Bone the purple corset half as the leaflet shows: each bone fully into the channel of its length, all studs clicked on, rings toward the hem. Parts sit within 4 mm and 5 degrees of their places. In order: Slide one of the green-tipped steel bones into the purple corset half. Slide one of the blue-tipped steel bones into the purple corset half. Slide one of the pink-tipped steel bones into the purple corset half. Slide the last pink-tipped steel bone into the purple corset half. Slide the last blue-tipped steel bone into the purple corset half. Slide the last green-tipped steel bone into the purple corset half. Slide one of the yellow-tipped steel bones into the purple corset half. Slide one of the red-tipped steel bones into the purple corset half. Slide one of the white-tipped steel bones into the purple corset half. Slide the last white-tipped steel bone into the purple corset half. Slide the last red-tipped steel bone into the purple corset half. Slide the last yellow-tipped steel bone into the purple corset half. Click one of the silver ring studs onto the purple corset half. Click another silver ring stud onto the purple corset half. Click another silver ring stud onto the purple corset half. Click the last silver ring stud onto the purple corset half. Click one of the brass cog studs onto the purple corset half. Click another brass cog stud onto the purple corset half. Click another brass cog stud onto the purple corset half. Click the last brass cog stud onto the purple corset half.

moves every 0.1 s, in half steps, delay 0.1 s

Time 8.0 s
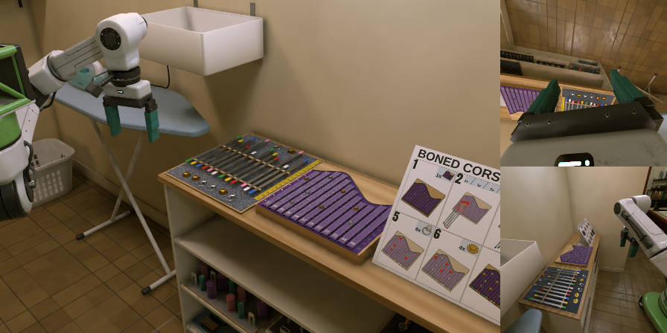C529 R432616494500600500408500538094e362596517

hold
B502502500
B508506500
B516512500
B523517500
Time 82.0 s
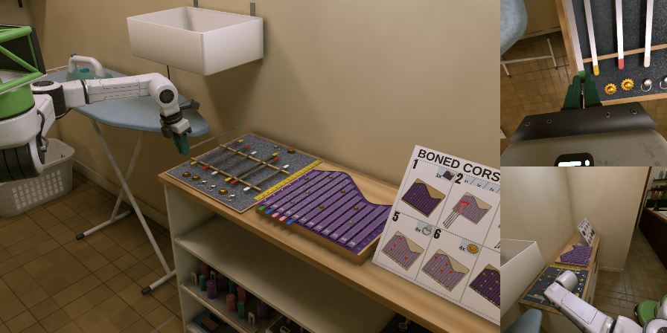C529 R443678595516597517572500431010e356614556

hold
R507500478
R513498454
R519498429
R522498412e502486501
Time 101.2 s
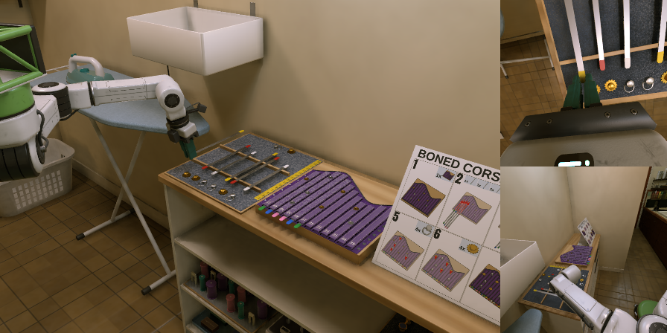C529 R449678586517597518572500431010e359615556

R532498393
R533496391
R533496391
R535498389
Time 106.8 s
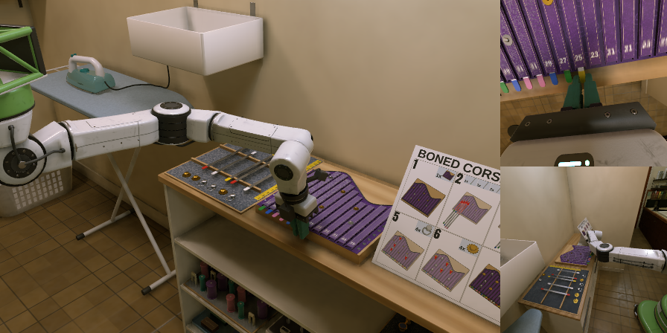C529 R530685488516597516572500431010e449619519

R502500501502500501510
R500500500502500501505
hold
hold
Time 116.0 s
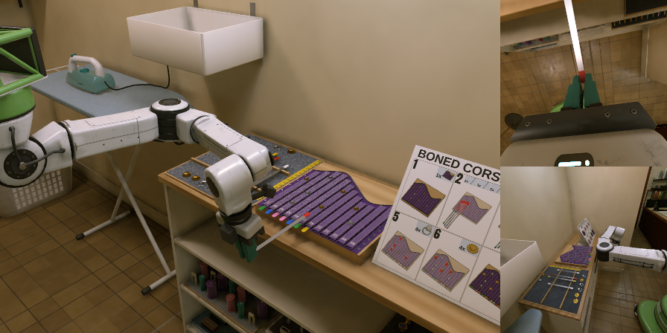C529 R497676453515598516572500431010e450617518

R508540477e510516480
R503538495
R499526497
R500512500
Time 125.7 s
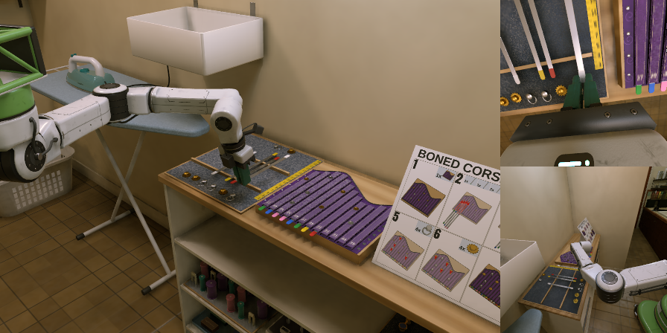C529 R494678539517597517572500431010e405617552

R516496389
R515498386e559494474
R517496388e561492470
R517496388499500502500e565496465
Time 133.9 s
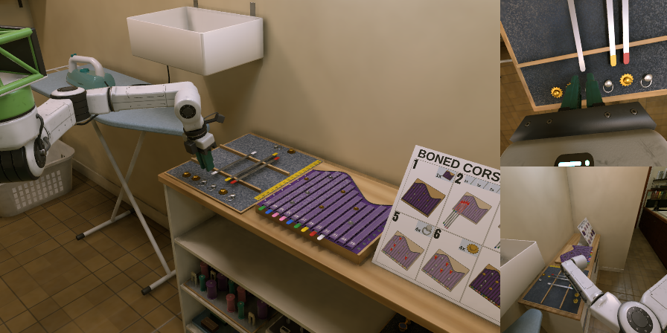C529 R464680569516597517573500431015e372619557

hold
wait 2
R509514508
R515530517e520512498
R513538513e515514498
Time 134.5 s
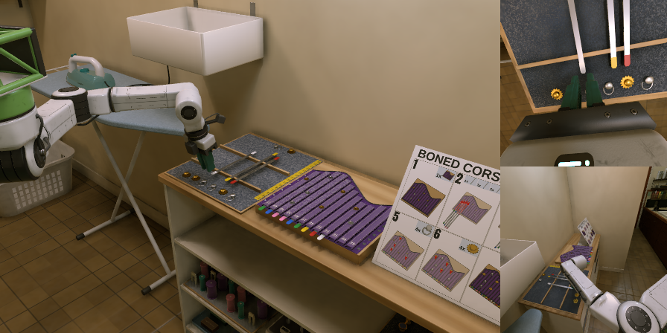C529 R465682571516597518573500431015e372620557

R505534508
R502524501
R500514500
hold
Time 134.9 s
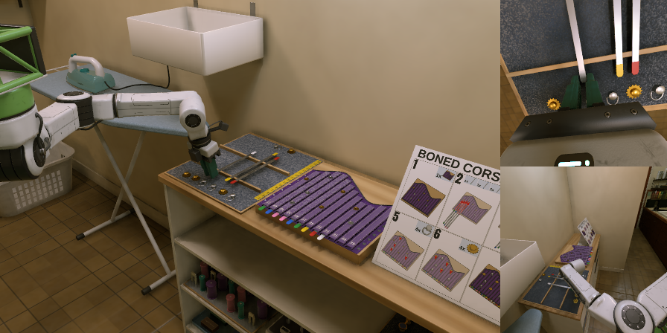C529 R466688572516597518573500431015e375623557

R500502500
R500500500500500500485
hold
hold
hold
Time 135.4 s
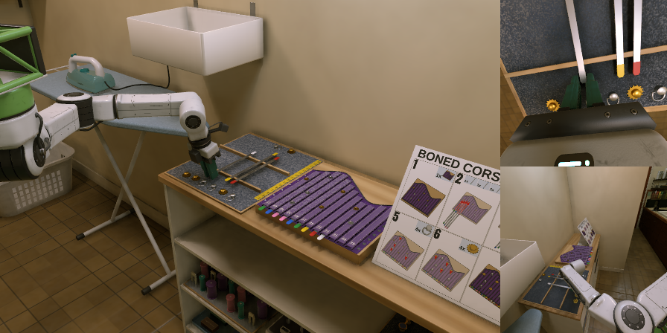C529 R466689572516597518573500431012e375624557

hold
hold
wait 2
R500478500
R500456500
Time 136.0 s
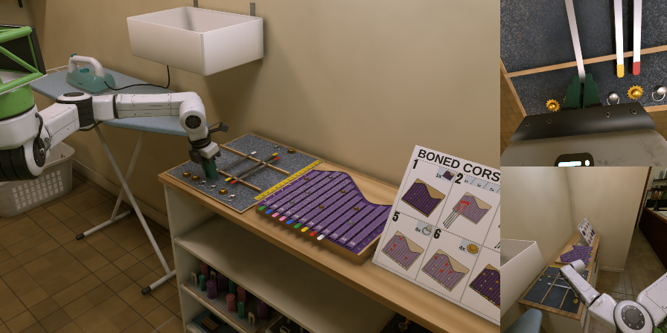C529 R466689572516597518573500431010e375624557

R500448500
R500456500
R500472500
hold
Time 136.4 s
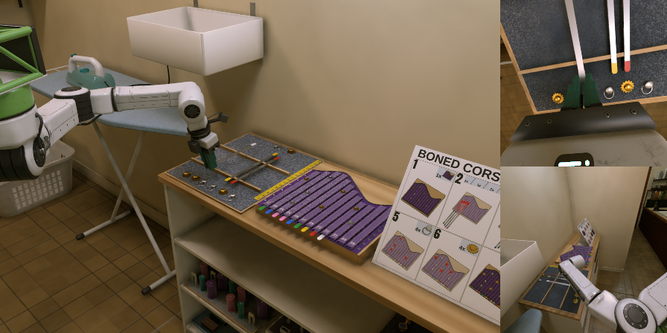C529 R466679572516597518573500431010e374618557

hold
hold
hold
R508498477
R516498453
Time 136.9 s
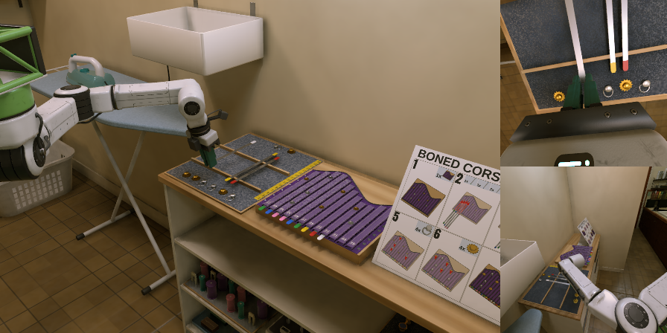C529 R466679572516597518573500431010e374618557

R527498424e526492500
R533498407e539492499
R536496395e549492498
R536498390
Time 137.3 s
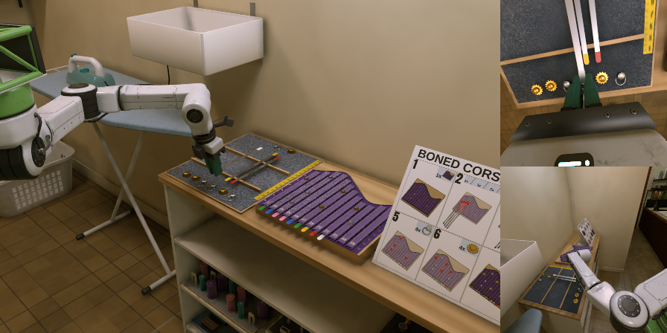C529 R472678555516597518573500431010e380617557

R536498390
R538496391497502501500
R538498391
R537498389e580498478
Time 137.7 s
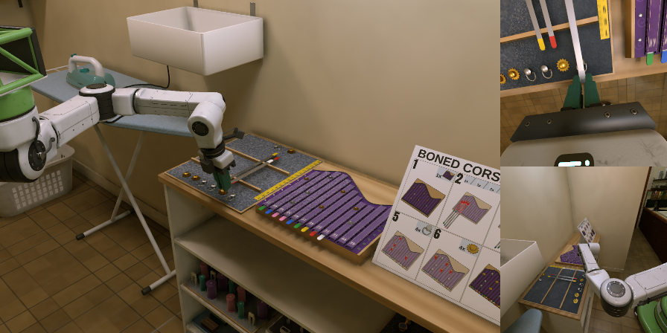C529 R480678532516597517572500431010e393617556

R536496390e584496473
R538496391e588500466
R538498391e589504460
R538496391e587500456
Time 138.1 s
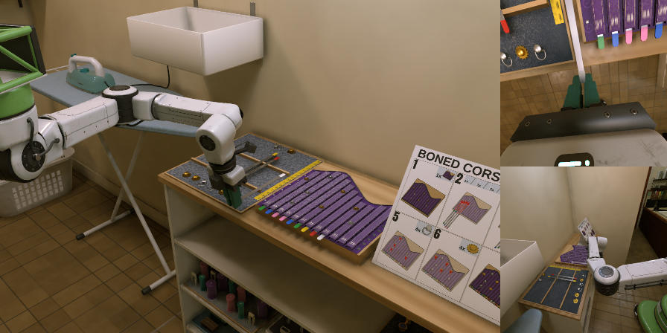C529 R489677506516597517572500431010e415617548

R538498391e586502450
R538498391499500502500e590500441
R536498390e586502436
R536496390e582498431
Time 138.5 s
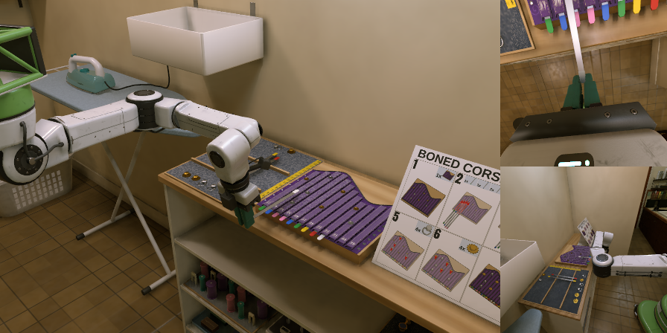C529 R496677486515597517572501431010e429618539

R538496391
R538498391498500499500
R536496390
R535500392
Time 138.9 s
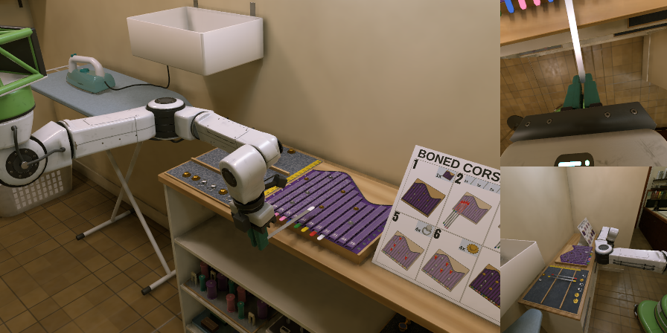C529 R505677461515598516572500431010e449618519

R535500397
R533506407
R522526438e529510440
R511544471e511516471
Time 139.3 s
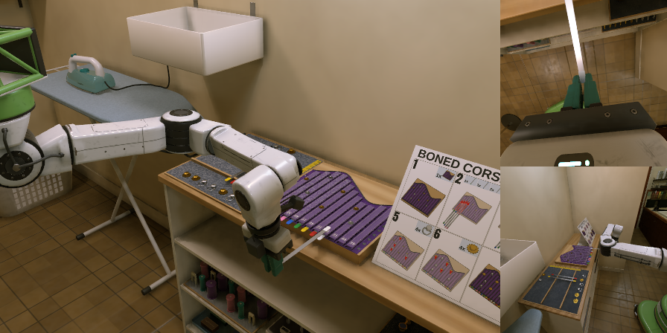C529 R511679442515598516572500431010e458619503

R503542492
R498528499
R499512502
hold
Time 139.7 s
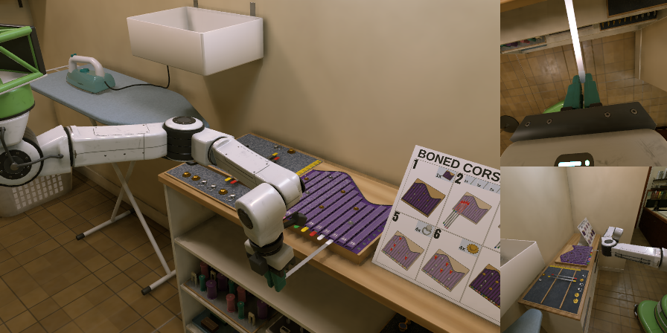C529 R511685441516597516572500431010e458622502

R500500500499500502500
hold
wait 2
R501500503
R506500506
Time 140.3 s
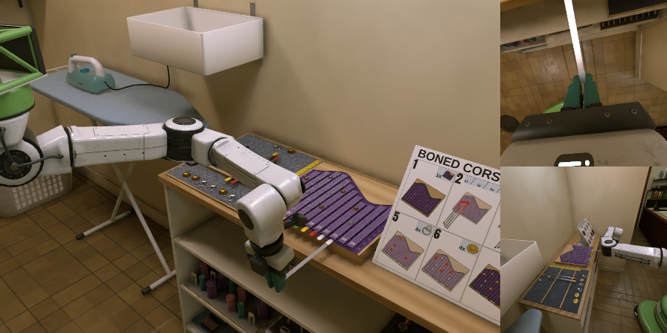C529 R512685441515598516572500431010e458622502

R511498512
R514498516
R515498517
R511500509
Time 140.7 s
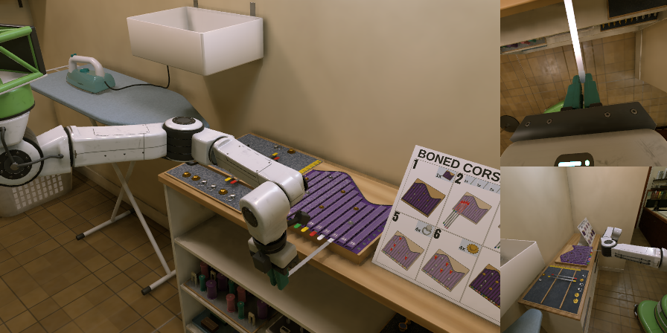C529 R514685444515598515572500431010e458622503

hold
R500500500
hold
hold
R513498513
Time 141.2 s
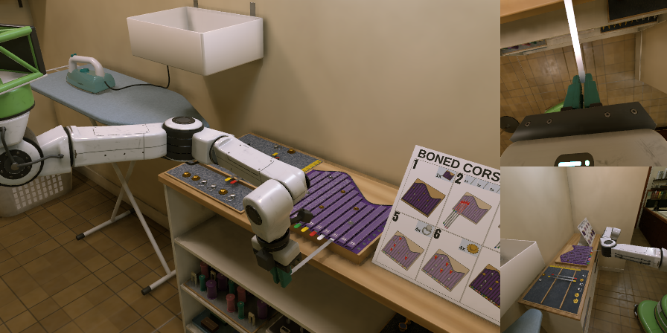C529 R515685445515598515572500431010e458623503

R527498529501500498500
R546498548
R559500561
R568500572e502490501
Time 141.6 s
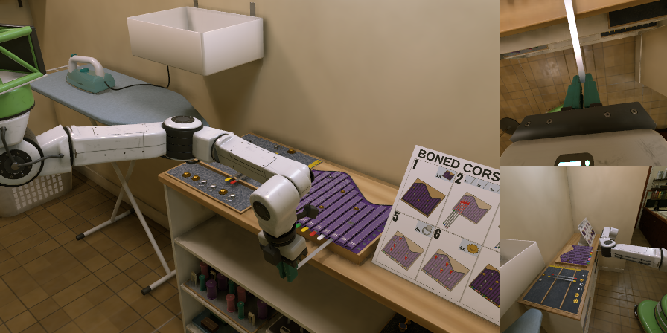C529 R520685450515598516572500431010e458622504

R569500574
R570498573
R566498568
R551498554
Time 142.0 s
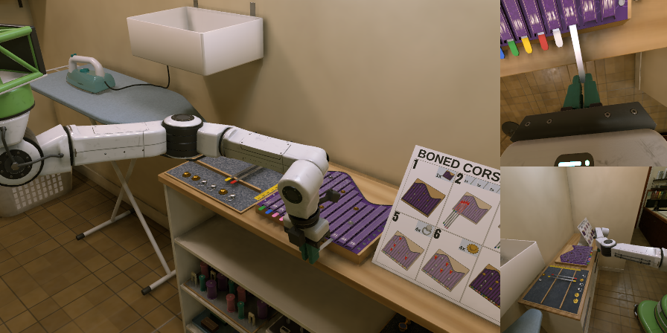C529 R535685465515598516572500431010e458621503

R536498537
R523500524
R515498514
hold
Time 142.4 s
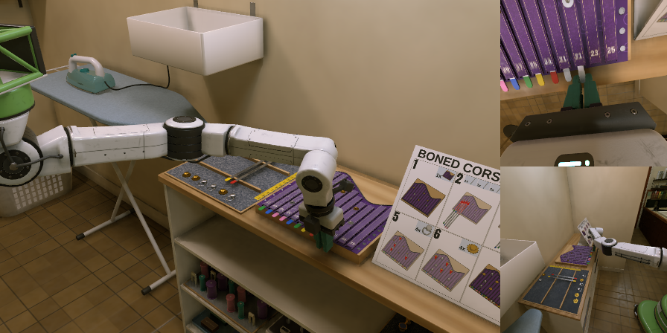C529 R543685474515598516572500431010e459621500

R502500501502500501510
R500500500502500501505
hold
hold
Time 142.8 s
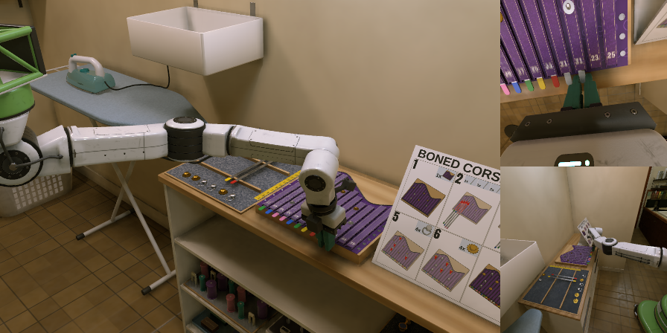C529 R544685475515598516572501431010e460621499

hold
hold
hold
hold
R500478500
